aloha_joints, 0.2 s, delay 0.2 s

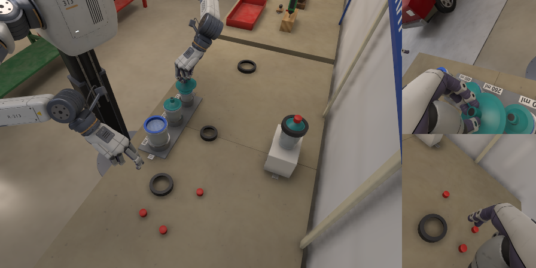R joints 63 59 -66 107 58 -62 32, 580 -250 1092, 0 0 -100, 96 29 0, 96, tips 15 -10 124, 24 104 125, 6 105 126, -9 40 66, -21 39 59. L joints 75 52 -82 102 113 -71 -65, 463 159 1087, 0 1 -100, 32 95 1, 9, tips 15 -35 124, 25 -60 126, 6 -58 125, -10 -43 56, -22 -42 51. Torso joints 849. Base. Camera 1038 -412 1731, -41 47 -78, 76 65 -1
[1.310, 0.912, -1.426, 1.782, 1.976, -1.237, -1.136, 0.10, 0.015, -0.035, 0.124, 0.025, -0.060, 0.126, 0.006, -0.058, 0.125, -0.010, -0.043, 0.056, -0.022, -0.042, 0.051, 1.097, 1.024, -1.155, 1.865, 1.019, -1.079, 0.553, 1.00, 0.015, -0.010, 0.124, 0.024, 0.104, 0.125, 0.006, 0.105, 0.126, -0.009, 0.040, 0.066, -0.021, 0.039, 0.059, 0.849, 0.000, 0.000, 0.000]

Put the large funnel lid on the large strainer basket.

[1.341, 0.627, -1.431, 1.667, 1.911, -1.205, -0.993, 0.00, 0.018, -0.047, 0.121, 0.023, -0.052, 0.123, 0.006, -0.053, 0.123, -0.010, -0.043, 0.056, -0.021, -0.041, 0.051, 1.097, 1.025, -1.154, 1.866, 1.021, -1.079, 0.553, 1.00, 0.015, -0.011, 0.124, 0.023, 0.105, 0.125, 0.006, 0.105, 0.126, -0.009, 0.040, 0.066, -0.021, 0.039, 0.059, 0.849, 0.000, 0.000, 0.000]
